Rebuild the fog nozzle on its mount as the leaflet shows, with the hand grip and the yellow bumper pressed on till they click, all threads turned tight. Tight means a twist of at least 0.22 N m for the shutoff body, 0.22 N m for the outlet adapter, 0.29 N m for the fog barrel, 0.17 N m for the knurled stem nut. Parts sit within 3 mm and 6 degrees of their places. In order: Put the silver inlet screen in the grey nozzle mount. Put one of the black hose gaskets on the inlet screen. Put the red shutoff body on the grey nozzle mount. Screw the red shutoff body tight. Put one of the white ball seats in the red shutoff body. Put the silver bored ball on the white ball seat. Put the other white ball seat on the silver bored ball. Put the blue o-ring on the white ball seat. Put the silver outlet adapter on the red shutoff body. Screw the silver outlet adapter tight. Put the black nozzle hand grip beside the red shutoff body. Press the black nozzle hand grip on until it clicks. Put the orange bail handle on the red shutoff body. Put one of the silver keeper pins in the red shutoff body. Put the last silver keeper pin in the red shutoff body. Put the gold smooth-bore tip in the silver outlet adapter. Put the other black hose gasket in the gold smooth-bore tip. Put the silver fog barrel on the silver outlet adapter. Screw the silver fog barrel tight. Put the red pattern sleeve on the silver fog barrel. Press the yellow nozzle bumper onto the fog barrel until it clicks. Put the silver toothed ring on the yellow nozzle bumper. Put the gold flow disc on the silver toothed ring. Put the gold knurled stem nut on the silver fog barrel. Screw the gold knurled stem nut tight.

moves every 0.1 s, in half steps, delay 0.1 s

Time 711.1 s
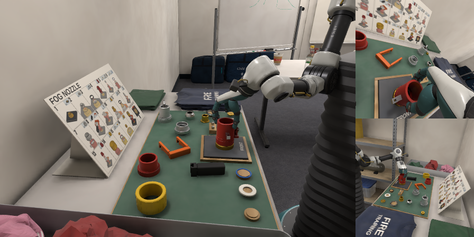C525 R540591440499600499441500581054t512512624i525580625m507582625r489543556l478542551e624559460

R507496508500506498500t508528495i497488498m499486497
Rt508524497i497490499m499488498
R505496505t508522497i497491499m499489498
Rt505516499i497494500m500493499
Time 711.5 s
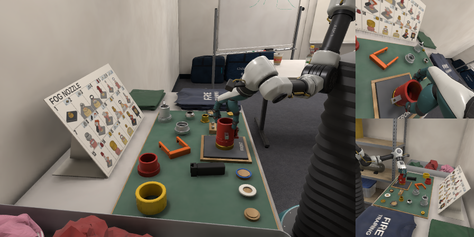C525 R540591441500600499443500582055t514511624i525580625m507581625r490543556l478542551e624559459

R503496503500498500500t501506500i499498500m500498500
R503496503500494500500t499500500i501501500m500501500
R503498503500492500500t499498500i501503500m500503500
R502498502500486498500t499496500i501505500m500505500
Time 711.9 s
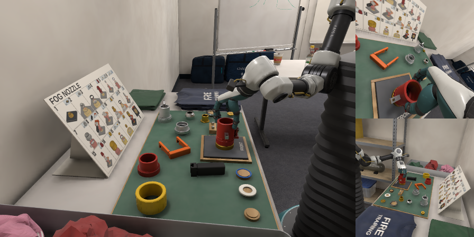C525 R540591441500600500440500580059t515508625i525582626m507583625r490543556l478542551e625559460

R502498500500456498500t499492500i499509500m500509500r500498503l500498504
R500498498498420500500t500494500i499506500m500506500r500499503l500499503
R502498498500400500500t501498500r500498506l501498506
R502494498500398502500i499500500l501499503
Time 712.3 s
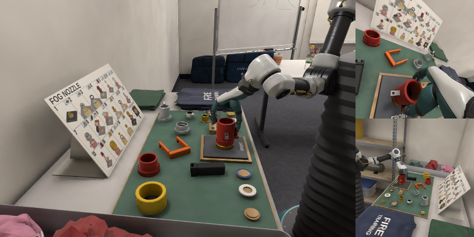C525 R540591441501600500410501545073t514502625i524590626m507590626r490542560l478540554e630564468

R502496498500398502500m499500500r500500502
R502496498500398500500t501504500i499495500m499494500r500499504l501500503
R500496498500398500500t500511500i500489500m500488500
R501496496498404500500
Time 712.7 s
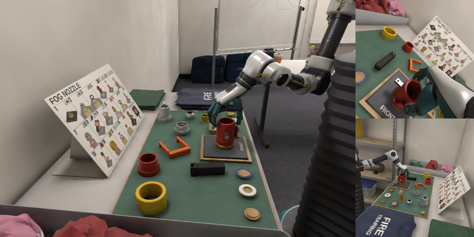C525 R540591441501600501403501474063t515507625i524585626m506584626r490540565l479539558e630567484

R502498498498442500500t500508500i500496500m500495500l500500501
R504496499498482500500t500504500i500498500m500497499
R505496497498504500500t500518498i499491499m500491498r500501498l500500498
R505498497500514500500t501531494i499483498m500484496r500500497
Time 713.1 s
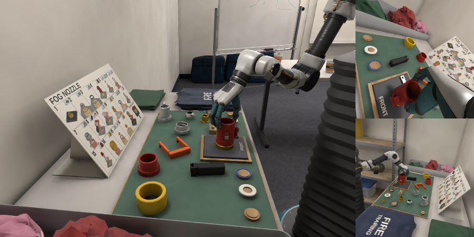C525 R540591441500600500412500452056t515511625i524582626m506581626r490540565l479539559e627566490

R502498498500550500500t502534492i498482497m500482495r500500497l501500497
R502496500500580500500t503536491i498479496m500479494r500500497l501501497
R502496500500566500500t507536491r500500497
Rt514532493i497482497r500500497l500501498
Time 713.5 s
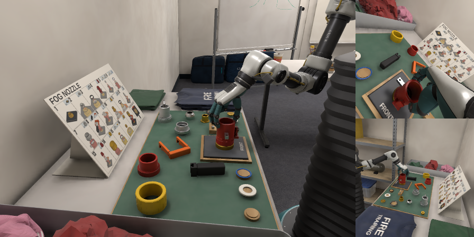C525 R540591440500600499401500488052t502514623i526579625m508581625r490540561l479540555e632567480

Rt521526496i496487498m498484496r500501497l500500498
Rt523519499i496491499m497487498l500500498
R503496503502508500500t519511500i496494499m497491498r500501497l500501498
R505496497500522500500t515508501i496494500m498493499l500501498
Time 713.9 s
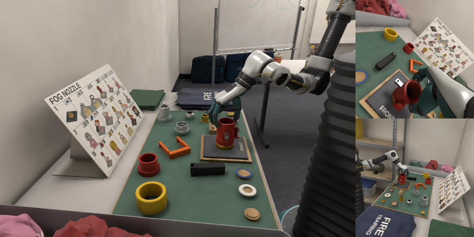C525 R540591442500600500400500491053t508512624i525581625m506579625r490541558l478541553e632567480

R506496491500532500500t511506500i498495500m500496499r500501498
R506496489500526500500t510508500i499493500r500501500
Rt507517498i499489499m500491498l500500501
Rt506529495i498483497m500484496r500501501
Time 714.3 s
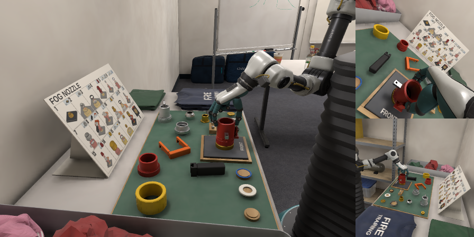C525 R540591441500600500400500506055t515511624i523582626m505581626r490542557l478541552e633566476

Rt507543488i498475495m500477493
Rt505533493i498482497m500482495
Rt502511499i499494500m500494499
Rt500498500i500502500m500502500r500499499
Rt500496500i500504500m500504500
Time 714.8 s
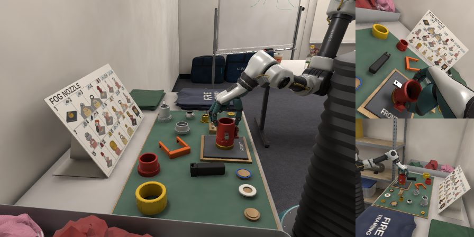C525 R540591441500600500400500506055t514511624i523582626m505581626r490543558l478541552e633566476

Rt501494500i500505500m500505500
Rt501491500i500509500m501510500r500499502l501498502
Rt501494500i500506500m501508500r500499506l501498503
Rm501504500r500499506l500499502
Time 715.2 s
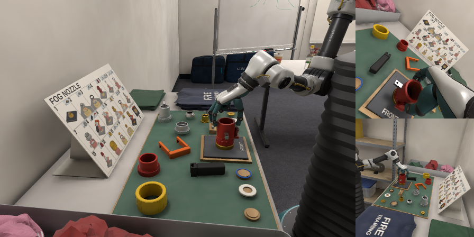C525 R541591441500600500400500506071t515504625i523590626m505589626r490541558l478540553e633566476

R502494500l500500502
R504476501t500501500r500500502l500500502
R505456505t500505500i501496500m500495500r500500503l501500504
R511454525500512500500
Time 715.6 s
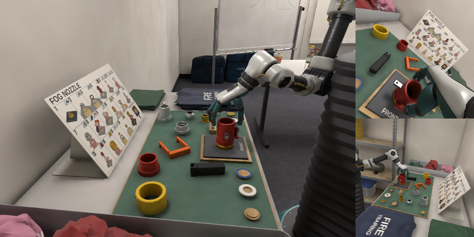C525 R541588441500600500400500506074t515503624i523591626m506591626r490540564l478539556e632566475

R520468549502524500500t500504500i500496500m500495500
R529494574502530500500t500501500i500501500m500499500l500500501
R532514589500528500500t500511500i499495500m500495499r500500499l500500499
R534528597500524500500t500502500i500498500m500499500r499500500l500500501
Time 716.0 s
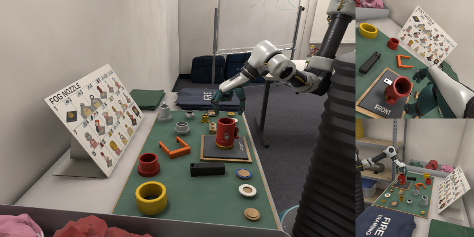C525 R545585452500600500402500522065t515507624i524588626m506586626r490540566l479539559e634568485

R535532595500520502500t500511499i500494500m500493499r500500499l500500499
R535538593502520502500t500496500i500501500m500501500r500500501l500500501
R534540591502520500500i500501500
R532544591502520500500
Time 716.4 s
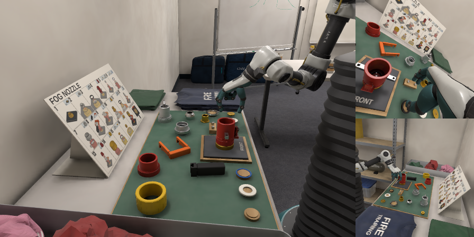C525 R551592472499600500407499536055t515513624i524584626m506582625r490540566l479539559e641567507

R532546589500520500500
R530544580500520500500
R526542571502522500500
R519538553502524502500
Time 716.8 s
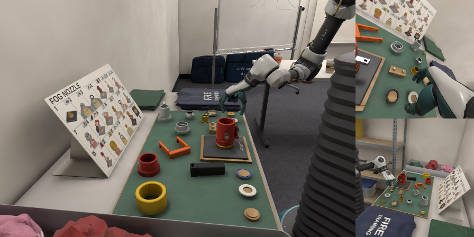C525 R557602490499600500413499549061t515509625i524585626m506584625r490540566l479539560e646562525

R513532535502522502500
R507518516502514500500
hold
hold
